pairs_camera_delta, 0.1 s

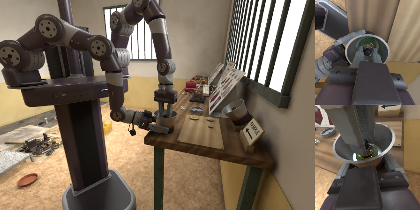R 33 101 682, 94 29 19, 10 31 -95, 84. L 37 52 666, 0 95 32, 90 14 -41, 28. Base. Camera 332, 0 -95 -31

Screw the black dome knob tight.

R: rotation rx=+0.0 ry=+0.0 rz=+0.1 grip=-10 | L: position x=+0 y=+0 z=+0 rotation rx=-0.3 ry=-27.1 rz=-8.9 | base forward=+0 left=+0 turn_left=+0.0
